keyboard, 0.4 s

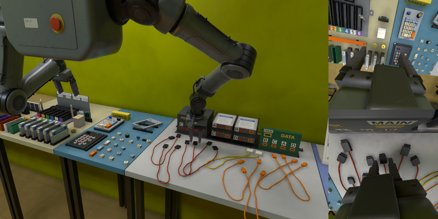R 159 560 1041, 3 99 14, 97 0 -23, 30. L -487 369 1177, 11 97 24, 91 0 -40, 94. Base. Camera 593, 0 36 93, 100 -1 0

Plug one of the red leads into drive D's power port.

R> f14 s1
